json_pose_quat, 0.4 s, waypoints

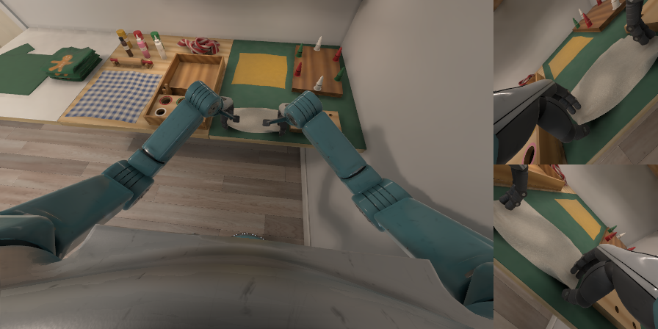R 576 -84 21, 0 0 -100, 100 3 0, 35, tips 15 22 124, 21 72 125, 4 72 125. L 587 122 20, 0 0 -100, -99 11 0, 35, tips 15 -22 124, 21 -72 125, 4 -72 126. Base. Camera 158 6 515, 45 4 -89, 10 -100 0
{"right": {"position": [0.576, -0.084, 0.021], "rotation": [0.002, 0.697, 0.717, 0.002], "gripper": 0.035, "thumb": [0.015, 0.022, 0.124], "index": [0.021, 0.072, 0.125], "middle": [0.004, 0.072, 0.125]}, "left": {"position": [0.587, 0.122, 0.020], "rotation": [0.000, 0.666, -0.746, 0.002], "gripper": 0.035, "thumb": [0.015, -0.022, 0.124], "index": [0.021, -0.072, 0.125], "middle": [0.004, -0.072, 0.126]}, "base": [0.000, 0.000, 0.000]}

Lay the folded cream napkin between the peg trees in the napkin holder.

{"right": {"position": [0.565, -0.089, 0.047], "rotation": [0.006, 0.565, 0.825, 0.005], "thumb": [0.015, 0.021, 0.124]}, "left": {"position": [0.577, 0.123, 0.046], "rotation": [-0.004, 0.798, -0.602, 0.002], "gripper": 0.036, "thumb": [0.015, -0.021, 0.124], "middle": [0.004, -0.073, 0.126]}}
